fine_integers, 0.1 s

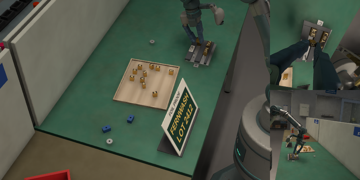R 308 -439 66, -27 10 -96, -91 31 29, 18. Base. Camera 547 1064 1225, 3 -71 -70, -100 -2 -3
30753,-43886,6647,17195,-24029,-3685,1805,0,0,0

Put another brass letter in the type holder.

30411,-44091,6319,17010,-24203,-3710,1040,0,-3,-1
